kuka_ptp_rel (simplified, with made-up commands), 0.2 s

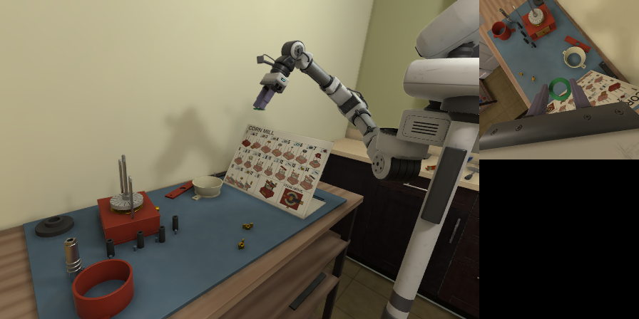R joints 46 112 -55 101 -61 87 5, 674 166 1291, 22 45 -87, 90 -44 0, 41. Torso joints 671. Base. Camera 99 863 1362, 65 -69 -30, -71 -70 7

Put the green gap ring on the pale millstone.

PTP_REL {A1 -0.04, A2 0.07, A3 0.01, A4 0.03, A5 0.00, A6 -0.01, A7 0.07}
GRIP(38.6)
SET_base({forward -3.0, left 29.2, turn_left 0.00})
